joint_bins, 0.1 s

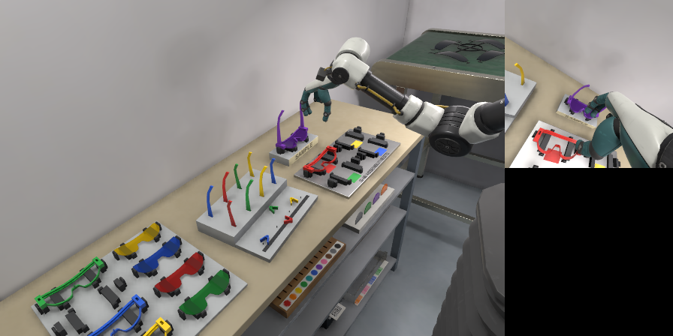R joints 30 31 91 16 -87 23, 547 -457 199, 1 1 -100, 90 -43 0, 53, tips 15 13 124, 24 81 126, 7 81 125, -10 40 66, -21 39 60. Torso joints 433. Base. Camera 293 517 697, 37 -74 -56, -91 -40 -9

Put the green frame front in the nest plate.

138 117 117 105 124 141 143 128 128 128 128 128 128 128 128 128 128 128 128 128 128 128 128 128 128 128
